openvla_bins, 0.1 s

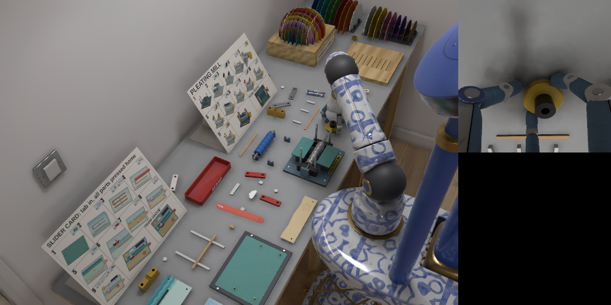R 427 -113 1786, 9 68 73, -88 40 -27, 51, tips 0 -28 144, 33 14 146, -33 14 146. Base. Camera 1290, -9 -67 -73

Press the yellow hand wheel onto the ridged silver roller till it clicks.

128 128 129 128 128 128 65 128 128 128 128 128 128 128 128 128 128 128 128
